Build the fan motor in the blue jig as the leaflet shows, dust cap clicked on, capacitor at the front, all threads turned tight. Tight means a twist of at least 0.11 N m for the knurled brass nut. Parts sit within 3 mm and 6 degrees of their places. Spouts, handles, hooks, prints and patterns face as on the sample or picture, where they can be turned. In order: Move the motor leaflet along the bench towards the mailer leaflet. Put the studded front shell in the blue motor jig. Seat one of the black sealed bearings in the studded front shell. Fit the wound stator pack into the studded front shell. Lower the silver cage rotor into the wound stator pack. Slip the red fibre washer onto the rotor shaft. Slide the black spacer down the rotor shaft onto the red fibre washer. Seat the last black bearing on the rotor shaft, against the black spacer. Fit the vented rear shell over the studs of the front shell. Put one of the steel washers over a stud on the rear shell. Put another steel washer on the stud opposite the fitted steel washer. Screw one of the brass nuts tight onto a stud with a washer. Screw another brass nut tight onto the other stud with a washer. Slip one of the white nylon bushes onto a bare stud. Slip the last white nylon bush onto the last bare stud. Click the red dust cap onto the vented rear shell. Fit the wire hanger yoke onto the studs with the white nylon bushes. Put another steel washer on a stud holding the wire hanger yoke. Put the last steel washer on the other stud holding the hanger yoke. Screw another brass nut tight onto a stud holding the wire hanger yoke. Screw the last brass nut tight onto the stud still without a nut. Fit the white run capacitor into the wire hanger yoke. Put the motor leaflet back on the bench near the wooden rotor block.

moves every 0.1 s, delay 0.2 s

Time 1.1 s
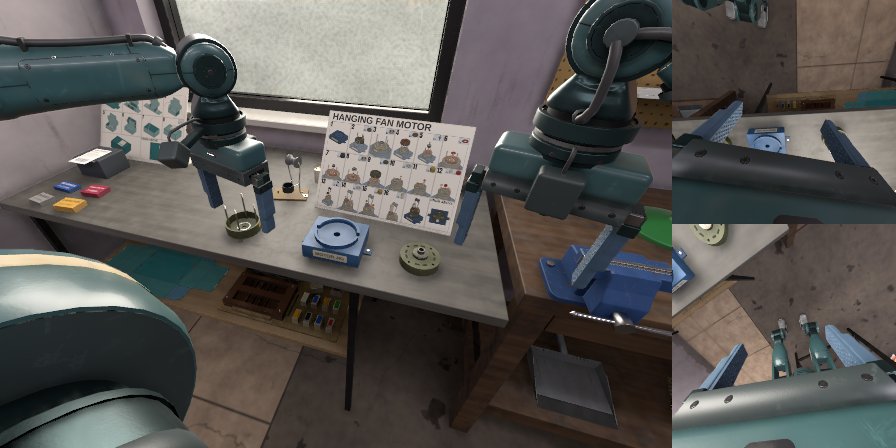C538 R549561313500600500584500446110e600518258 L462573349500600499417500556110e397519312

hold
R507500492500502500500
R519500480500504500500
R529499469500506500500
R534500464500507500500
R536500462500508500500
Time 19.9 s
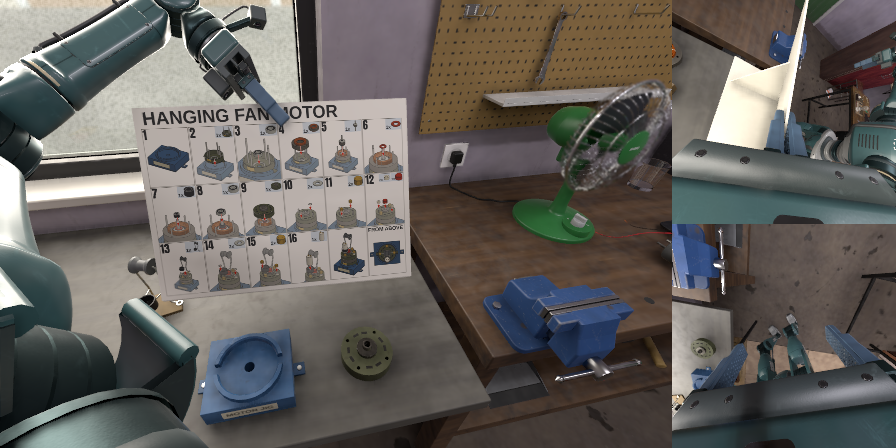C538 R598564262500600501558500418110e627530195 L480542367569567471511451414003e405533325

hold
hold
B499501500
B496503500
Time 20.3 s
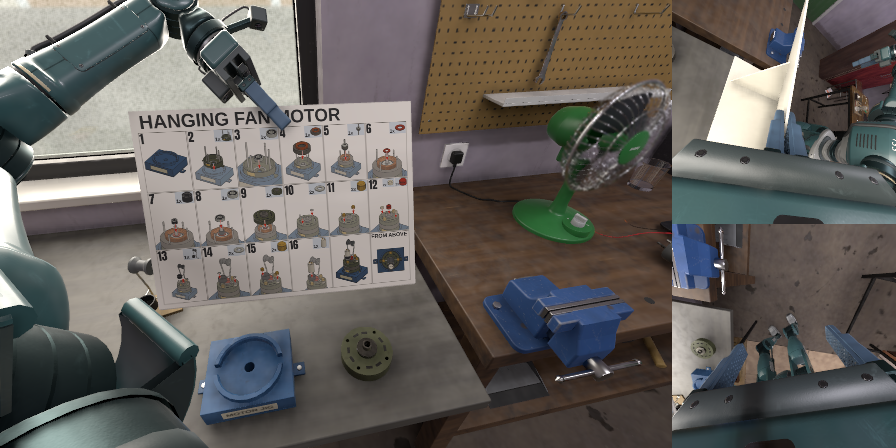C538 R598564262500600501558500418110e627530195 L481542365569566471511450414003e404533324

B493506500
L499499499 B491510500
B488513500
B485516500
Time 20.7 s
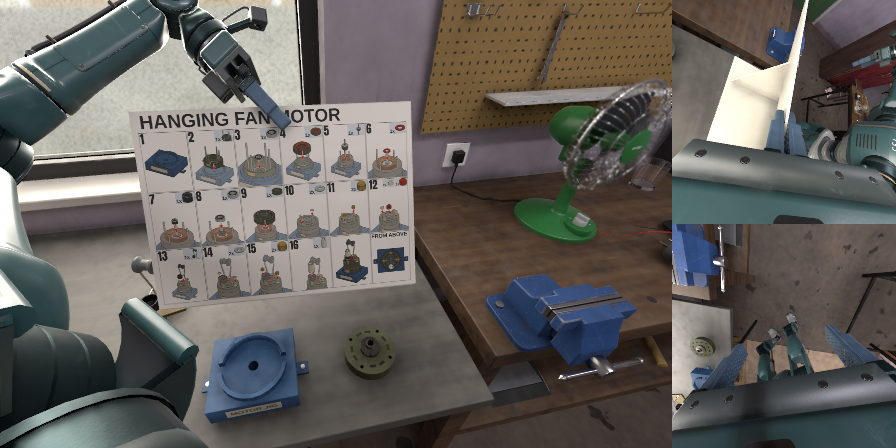C538 R598564262500600501558500418110e628530195 L481542365569567471511450414003e404533324

B482518500
B480521500
B478523500
B475525500
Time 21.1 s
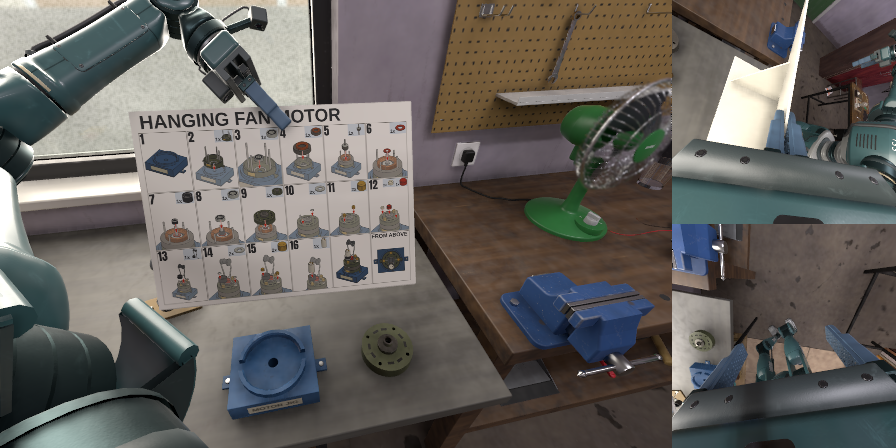C538 R598564262500600501558500418110e628530195 L481542365569566471511450414003e405533324

B473527500
B471530499
B469532499
B468533500
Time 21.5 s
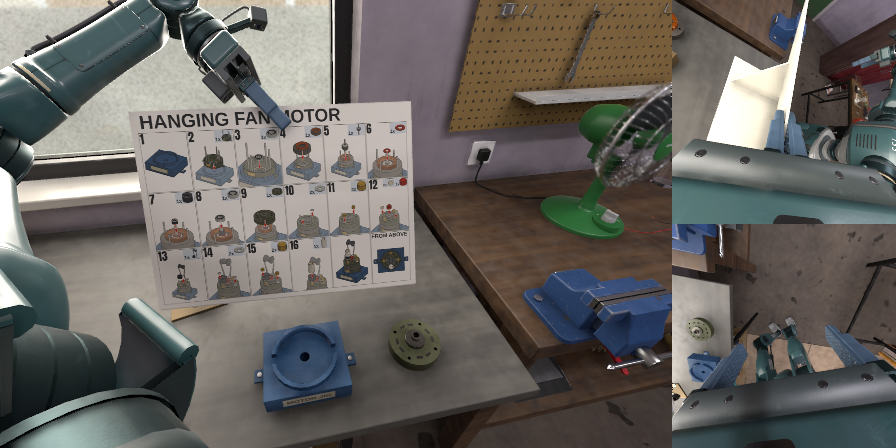C538 R598564262500600501558500418110e629530195 L481542365569567471511450414003e406533324

B466536500
B464537500
B463538500
B462539500
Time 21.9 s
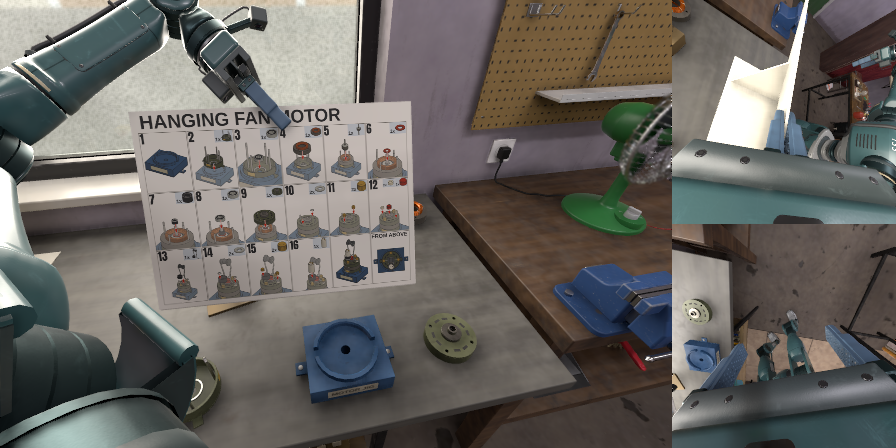C538 R598564262500600501558500418110e629530196 L481542365569567471511450414003e406533324

B462540499
B461541499
B461541500
B460541500
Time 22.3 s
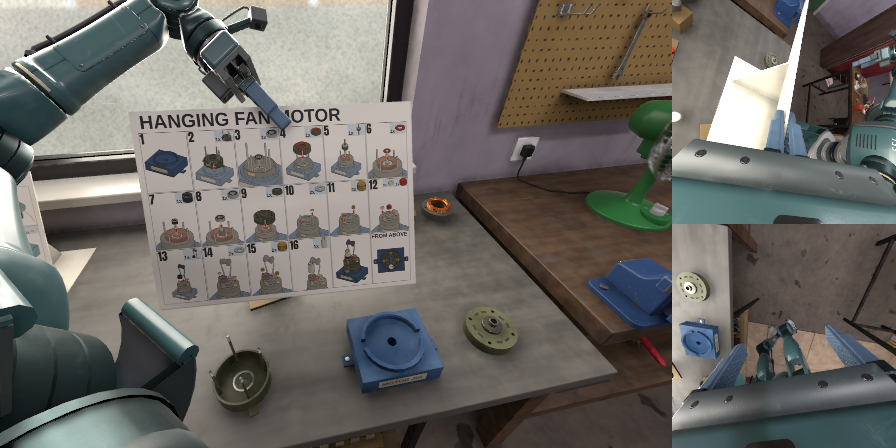C538 R598564262500600501558500418110e630530196 L481542365569567471511450414003e407533324

B460541500
B460540500
B461540500
B461540500
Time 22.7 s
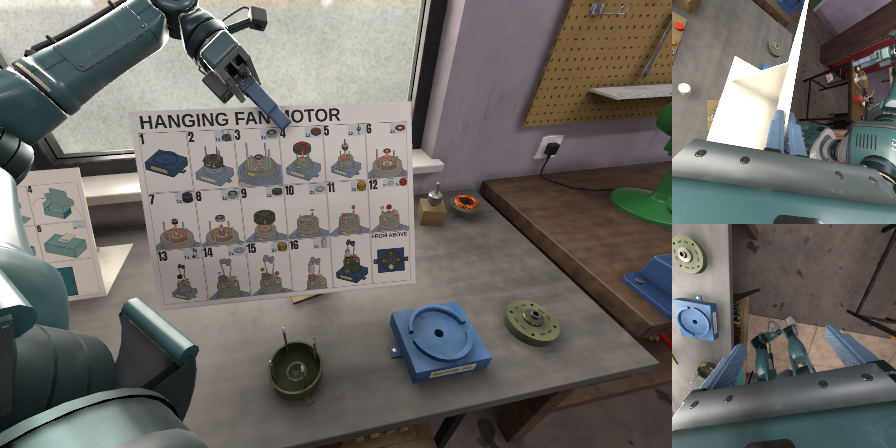C538 R598564262500600501558500418110e630530196 L481542365569566471511450414003e407533324

B462540500
B462539500
B464537499
B465536499
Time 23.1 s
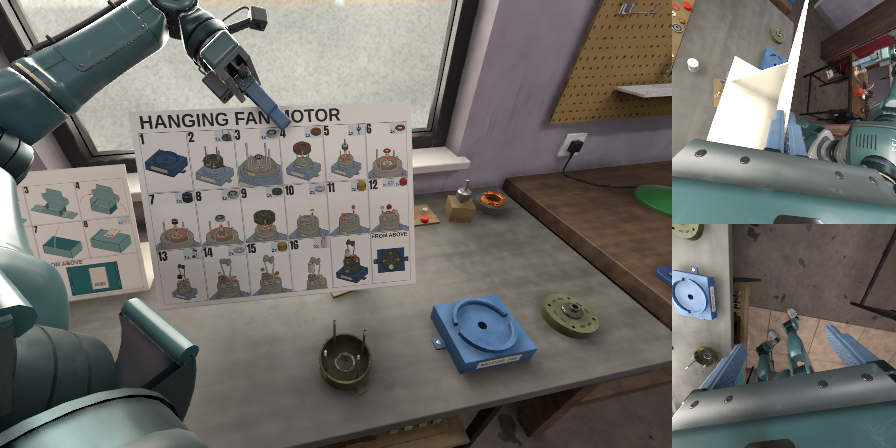C538 R598564262500600501558500418110e630530195 L481542365569566471511450414003e407533324

B467535500
B469532500
B471530500
B472529500
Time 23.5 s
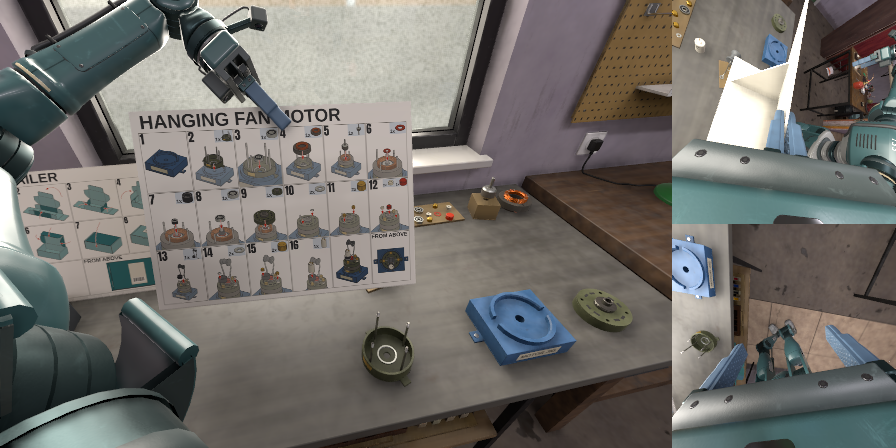C538 R598563262500600501558500418110e630530195 L481542365569566471511450414003e406533324

B474527500
B476524500
B479522500
B482519500
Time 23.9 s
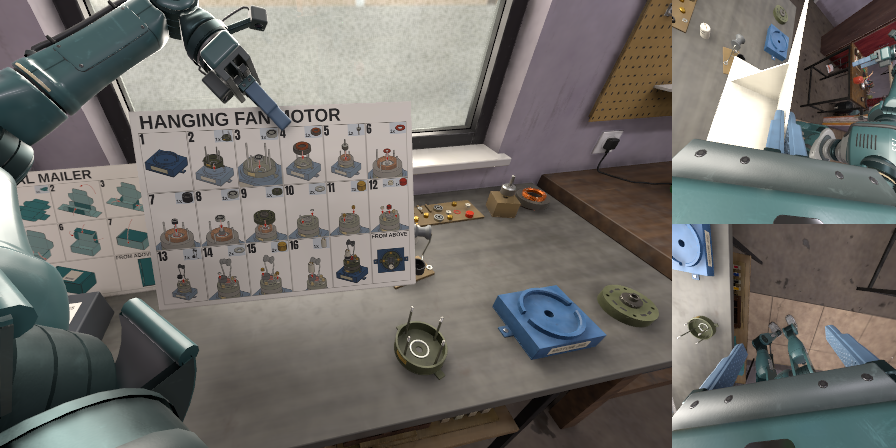C538 R598563262501600501558500418110e629530195 L481542365569566471511450414003e406533324

B484517499
B486514499
B489511500
B493508500
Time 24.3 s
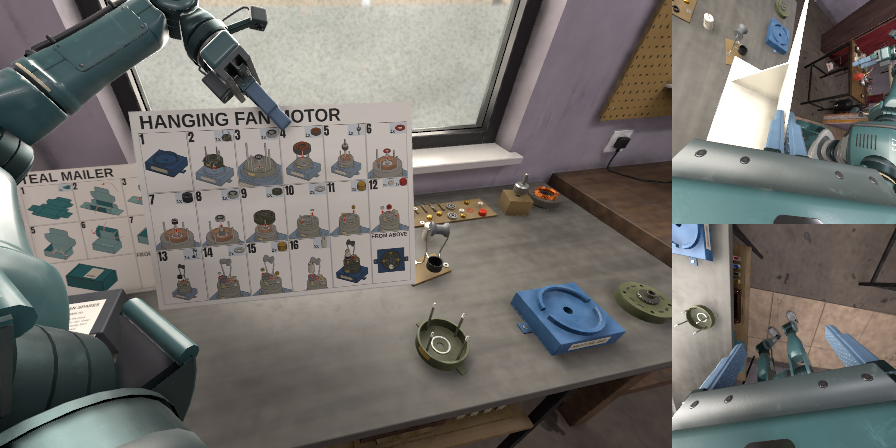C538 R598563262500600501558500418110e628530195 L481542365569566471511450414003e405533324

B496505500
hold
hold
hold
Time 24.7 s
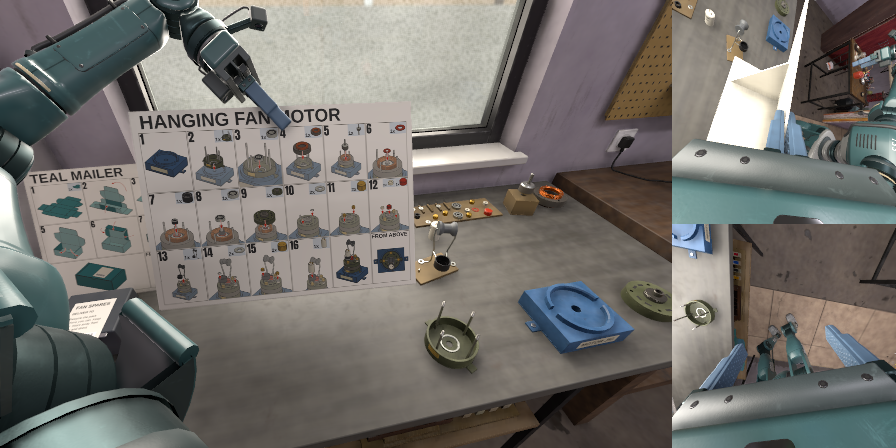C538 R598563262500600501558500418110e627530195 L481542365569566471511450414003e404533324

L501513498
L501527497
L499536497
L499536499
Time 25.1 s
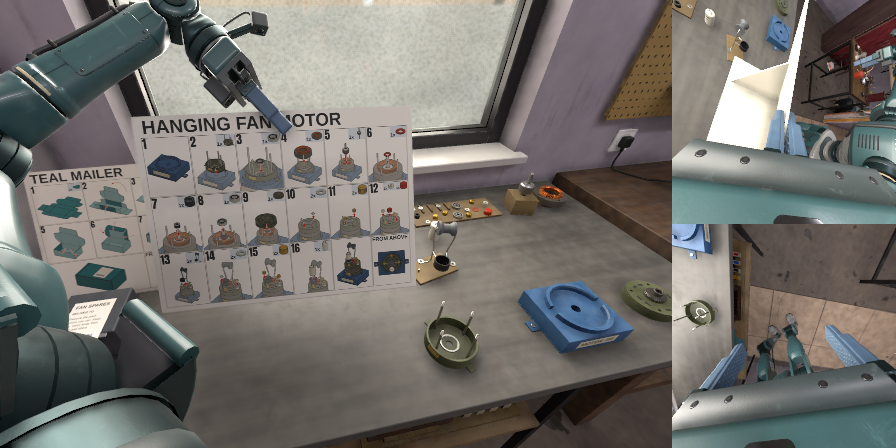C538 R598564262500600501558500418110e627530195 L481545365569566471511450414003e403534323

L500536500
L500538500
L499537500
L499537499
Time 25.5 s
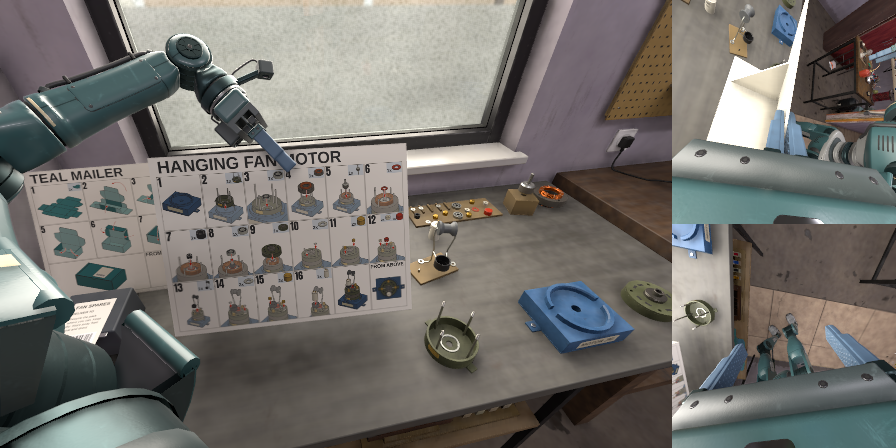C538 R598564262500600501558500418110e627530195 L482561364569566471511450414003e400538321

L500536499
L500535500
L500526500
L499516500
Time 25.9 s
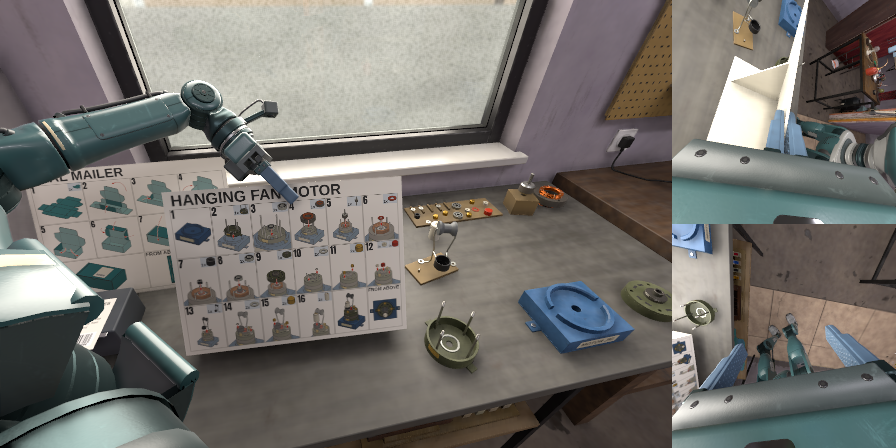C538 R598564262500600501558500418110e627530195 L482576364569566471511450414003e399540320

L500510500
L500508500
L500504500
hold
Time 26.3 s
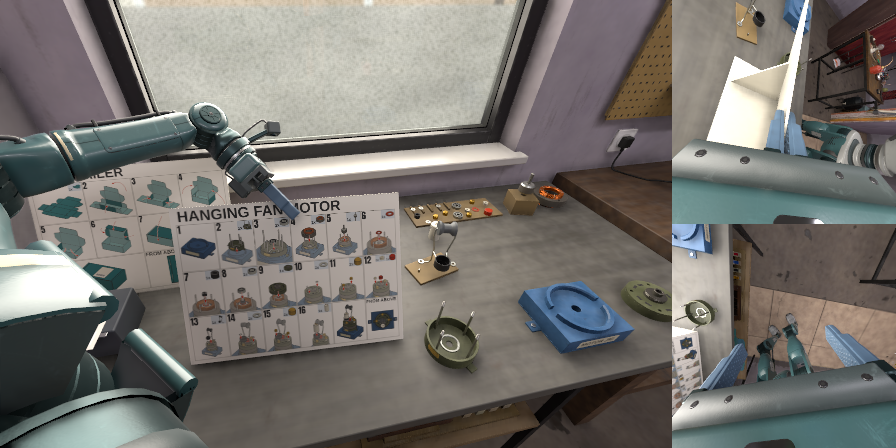C538 R598564262500600501558500418110e627530195 L482584364569566471511450414003e399542320

L500500499
hold
L500500500500500500522
L500500500
hold
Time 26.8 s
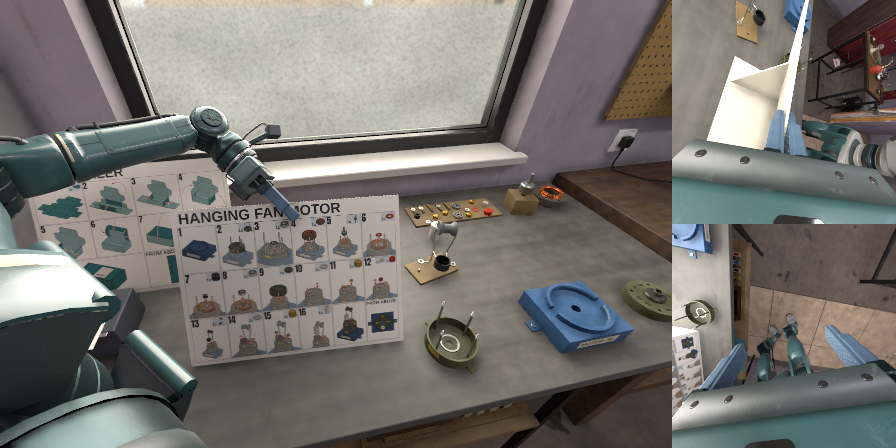C538 R598564262500600501558500418110e627530195 L482585364569566470511450414003e399542320

hold
L500499501
L499490506
L498480511
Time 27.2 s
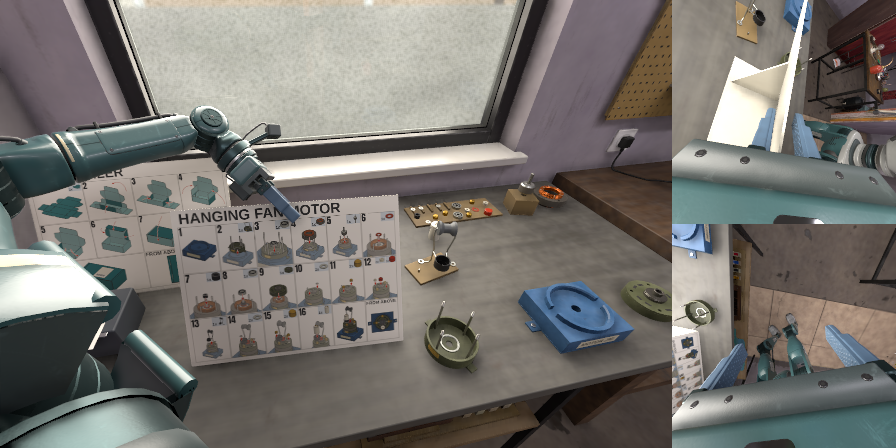C538 R598564262500600501558500418110e627530195 L482585364569566471511450414025e399542320

L498475514
L498476514e509492507
L499485509
hold
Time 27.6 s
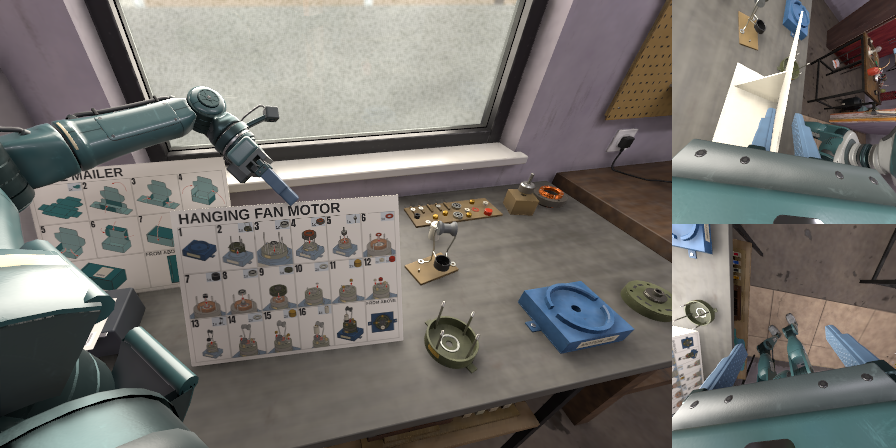C538 R598564262500600501558500418110e627530195 L481577369569566471511450414025e401541322

hold
L500500500
L501498499500501500500
L506488497501505502500
L513479494501510504540
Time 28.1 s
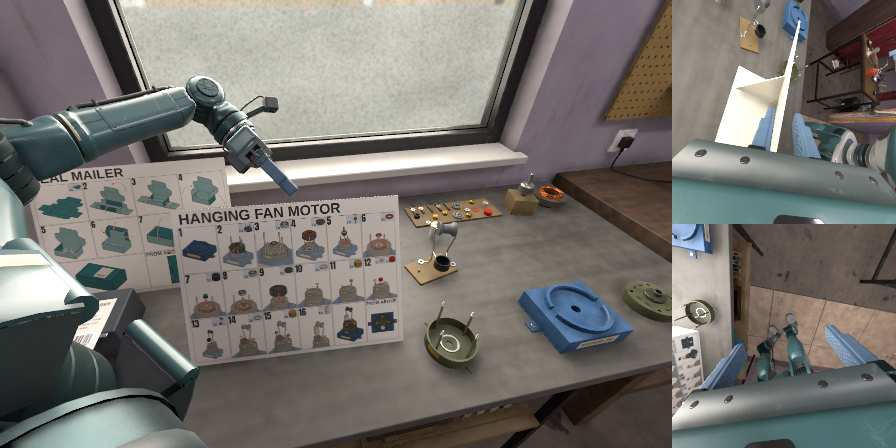C538 R598564262500600501558500418110e627530195 L481574370569566470511450414025e403539323

L520482492502514506540
L524490490503517506540
L524496489503518507540
L524497488503518507540
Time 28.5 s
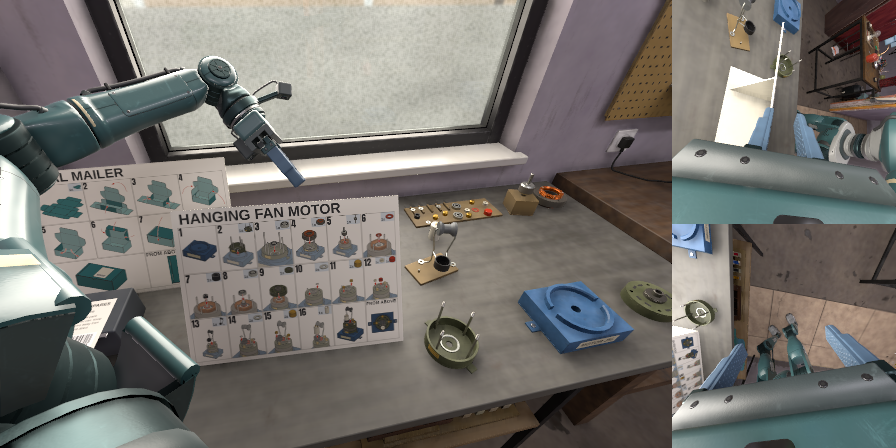C538 R598564262500600501558500418110e627530195 L485568368561570463503452412034e408537328

L524496489504519506540e531487515
L524496489505519505540
L524496489505518505540
L523497489506518505500
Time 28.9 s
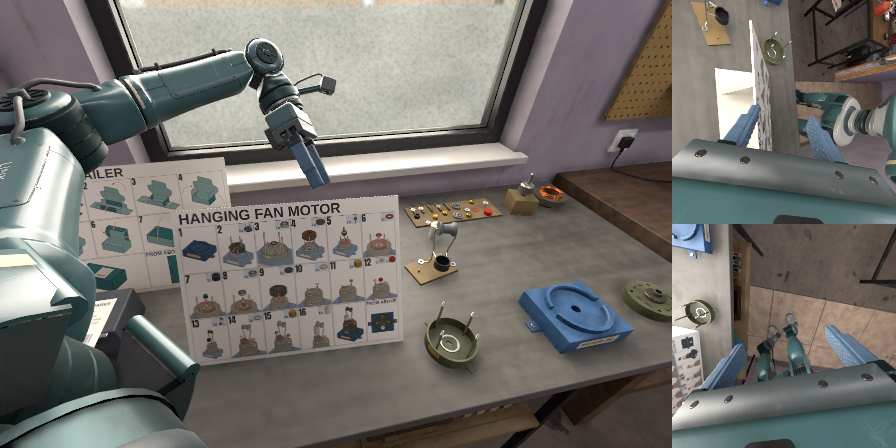C538 R598564262500600501558500418110e627530195 L495566364543577453483456412070e420532335

L524497489506518504500
L524497489506518504500
L523497489507518503500
L522497490507518503500
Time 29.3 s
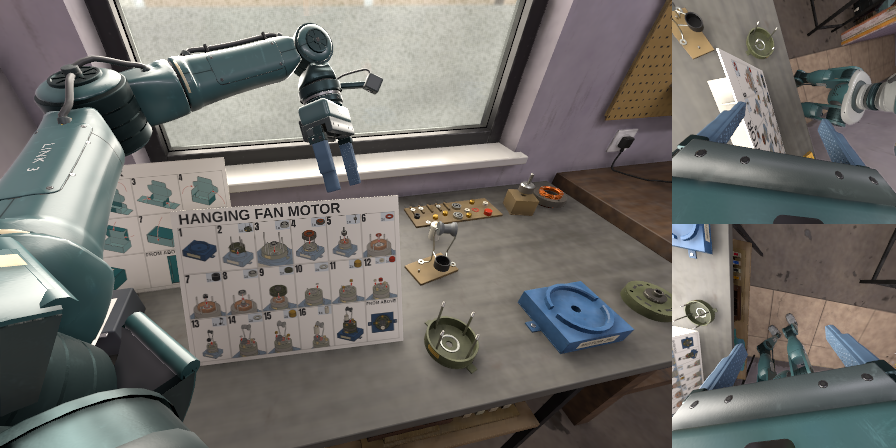C538 R598564262500600501558500418110e627530195 L505565359525583451463461416106e433528339

L522500490507518502500
L524504490507518502500e529492501
L523510489507519501500e527493500
L522515490507518501500
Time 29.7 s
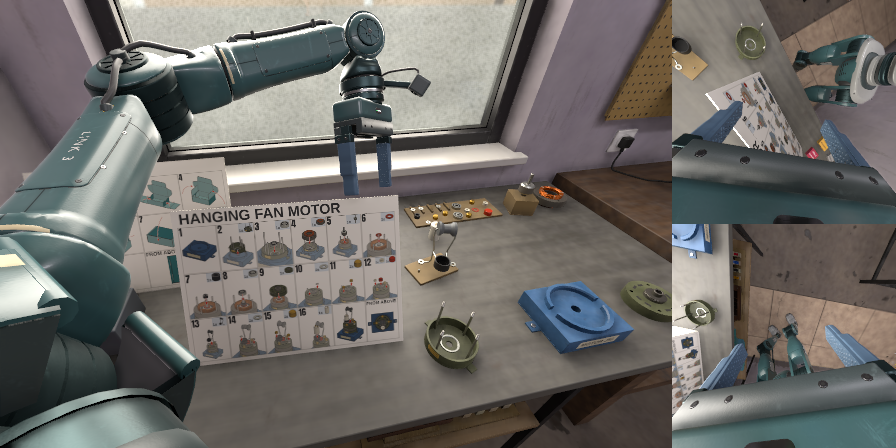C538 R598564262500600501558500418110e627530195 L515564355508589455443467424110e446525342

L522522490507518500500
L523527490507518499500
L522529490507518499500
L522529490507518498500
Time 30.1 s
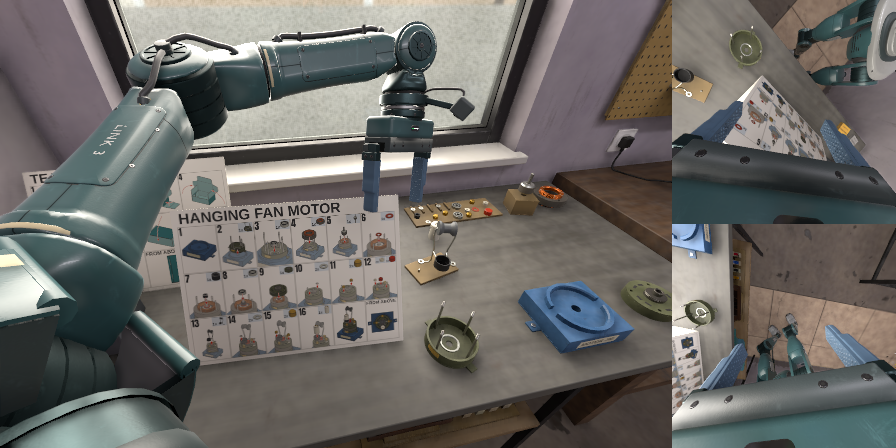C538 R598563262500600501558500418110e627530195 L524570350496593464425473439110e458524342

L522529490507518498500
L522529490507519497500
L522530490506519497500
L522529490506518496500e519509498
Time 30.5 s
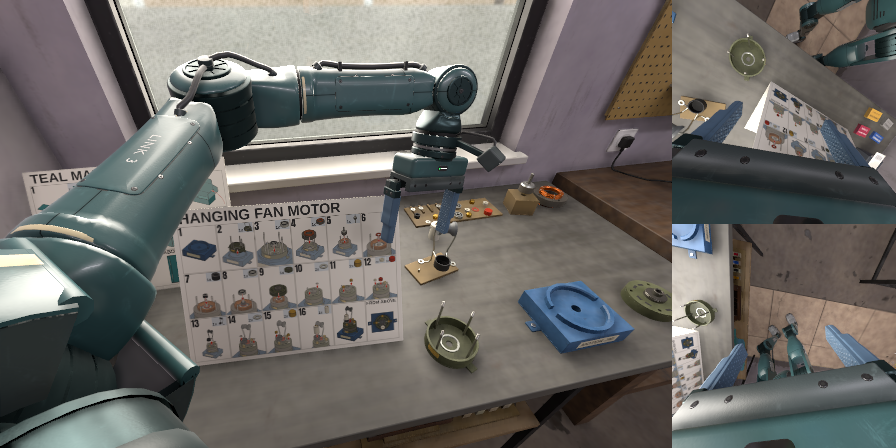C538 R598563262500600501558500418110e627530195 L534582346490596475411480459110e466527342

L522529491506518496500e518509497
L522528491506518496500e518508496
L521529490505518495500
L522528490505518495500
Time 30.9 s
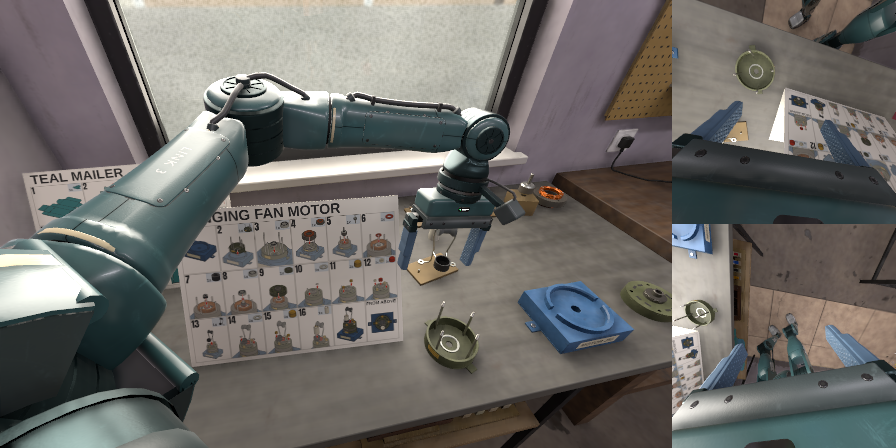C538 R598564262500600501558500418110e627530195 L543595342490599487402487483110e475532341

L521529490505518495500
L521529491504518494500
L518529492503516495500
L514529494502513496500
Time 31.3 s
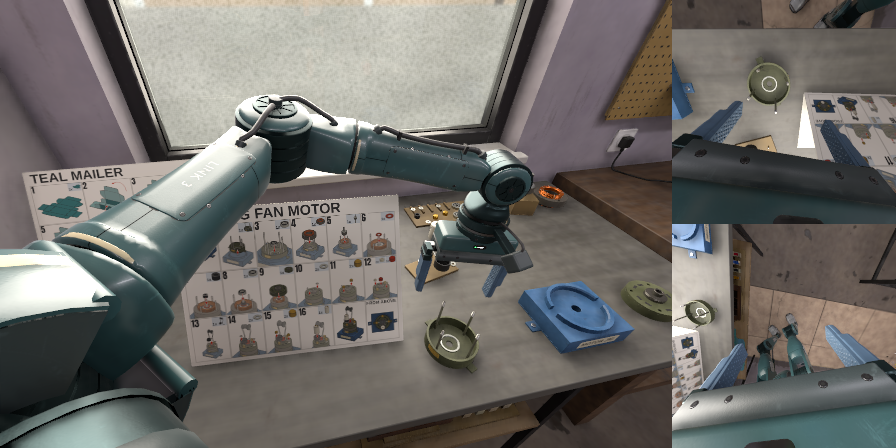C538 R598563262500600501558500418110e627530195 L552607338494600496401494509110e482537339

L508518497502507497500
L503506499
hold
hold
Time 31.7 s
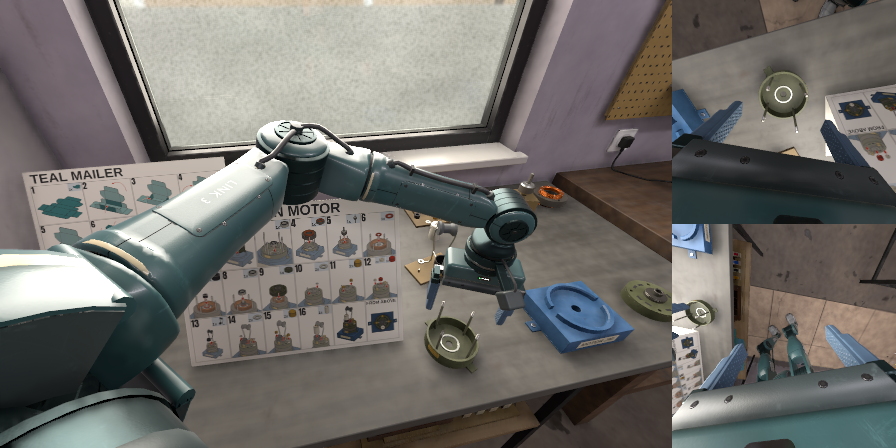C538 R598564262500600501558500418110e627530195 L558618335500600500404500527110e486543338

hold
hold
L500511500
L499522501e505508498
L499530501
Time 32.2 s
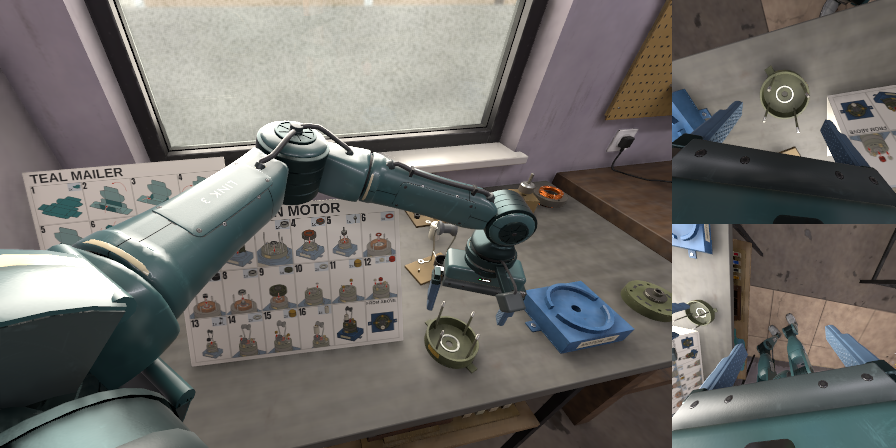C538 R598564262500600501558500418110e627530195 L558618335500600500404500527110e486543338

L500529501
L499530500499500500500
L500528501
L500525501
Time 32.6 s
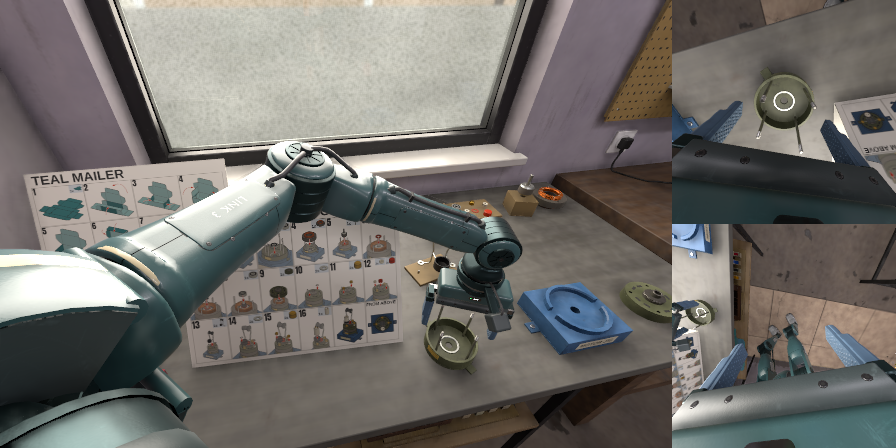C538 R598565262500600501558500418110e627530195 L558631336500600500404500526110e487549337

L500520500
L500513500
hold
L500501500
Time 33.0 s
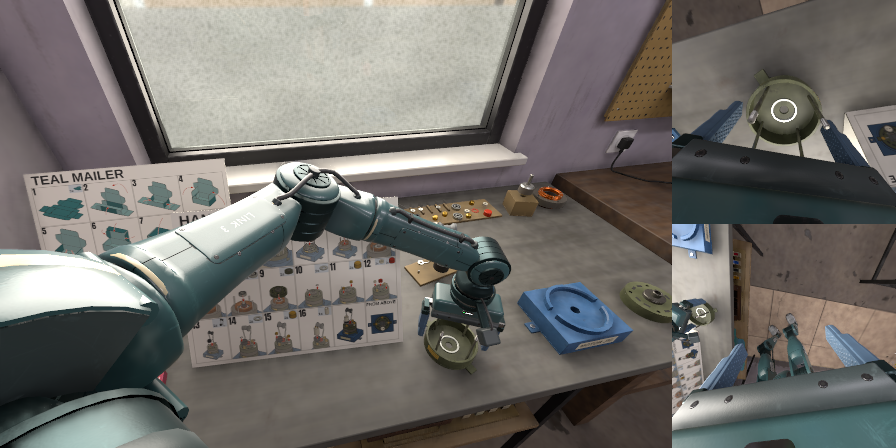C538 R598565262500600501558500418110e627530195 L558640336500600499404500526110e489556335

L500500500500499500460
L500500500500499500460
L500500500500500500460
L500500500500500500490
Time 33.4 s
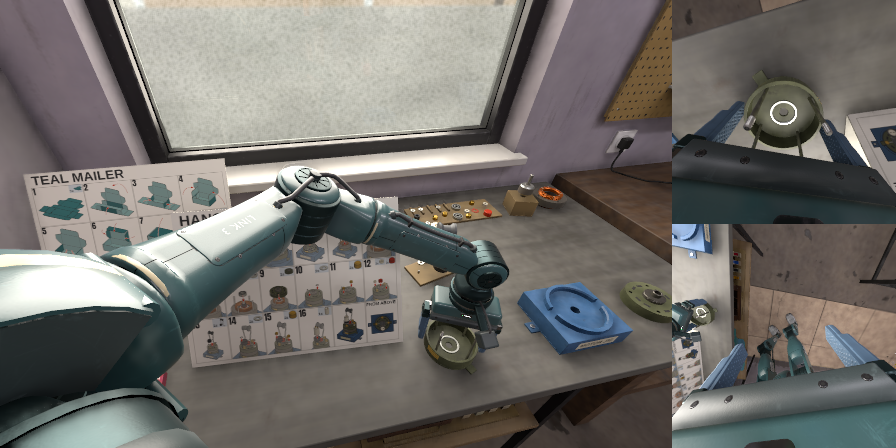C538 R598565262500600501558500418110e627530195 L558641336500600500403500526101e489557335

L500500500500500500490
L500500500500500500490
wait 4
L500483500
L499466500
L496452500500503500500
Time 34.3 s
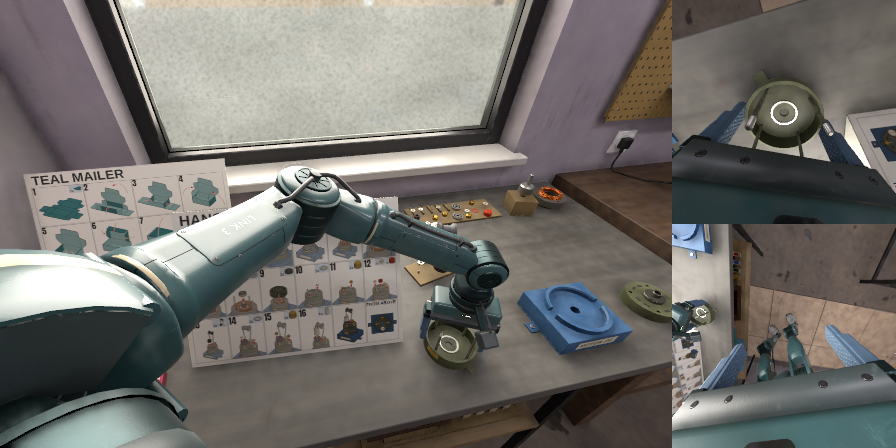C538 R598565262500600501558500418110e627530195 L557641336500600499403500526099e489557335

L490450499500507500500e484470510
L482455498500512500500e477470511
L473466497500516501500
L470473496500518501500
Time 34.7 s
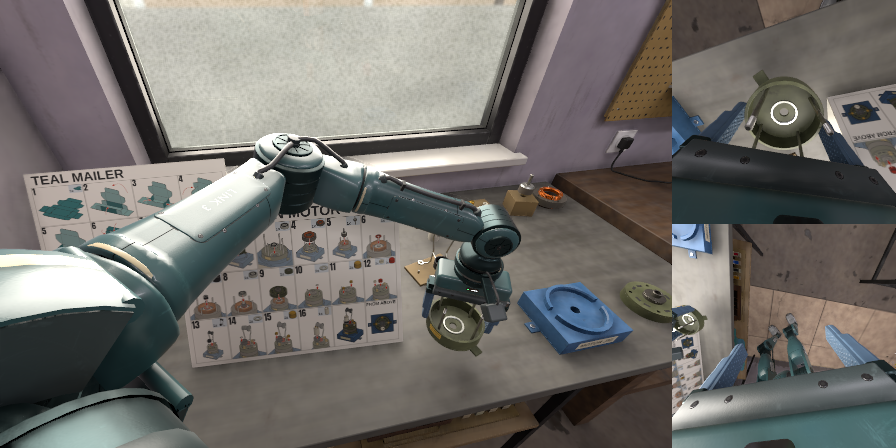C538 R598565262500600501558500418110e627530195 L555622336501600500405501532099e484547338

L470475497500519500500
L470477497500519500500
L470478497500518501500
L470481497500518501500
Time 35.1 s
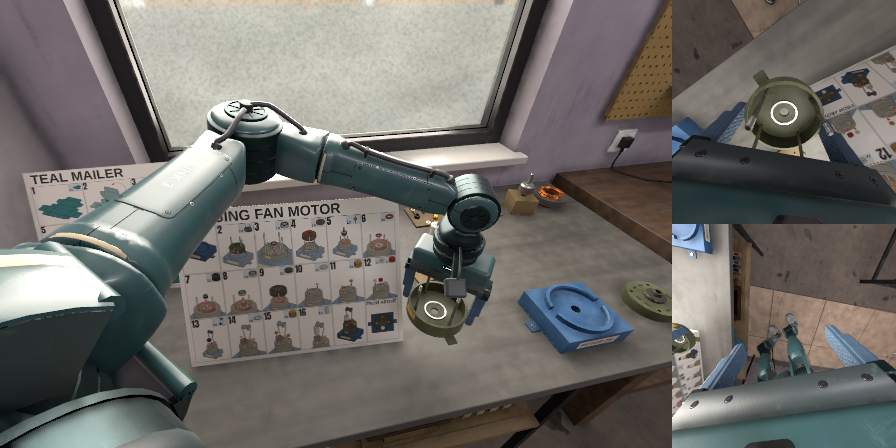C538 R598564262500600501558500418110e627530195 L542610334500600500417500556099e471538342

L470485497499519500500
L471488497499519500500
L470490497500519501500e472491499
L470491497500518501500
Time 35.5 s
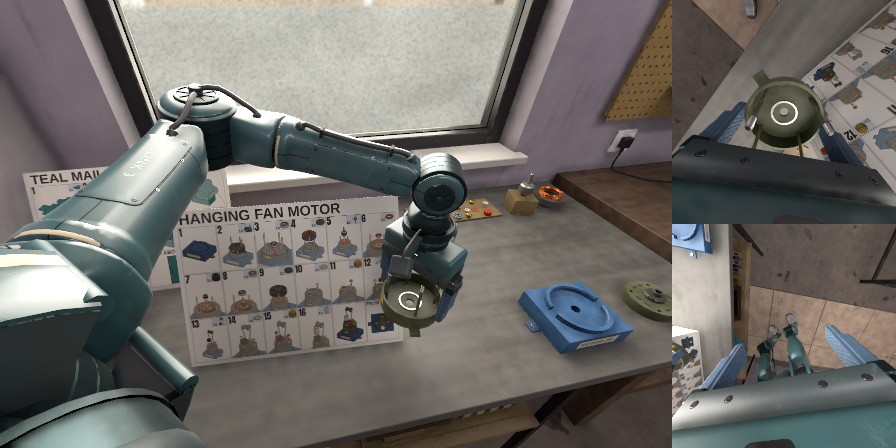C538 R598564262500600501558500418110e627530195 L530602333500600500436500576099e458534343

L471493497500518500500
L473500497500517500500
L477505497500514501500
L486505498500508501500
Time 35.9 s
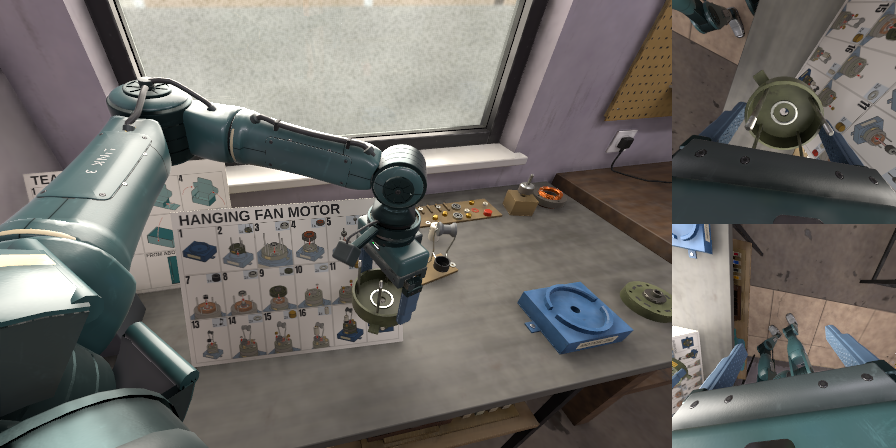C538 R598564262500600501558500418110e627530195 L517600331500600500459500591099e446533343

hold
hold
hold
B501499499
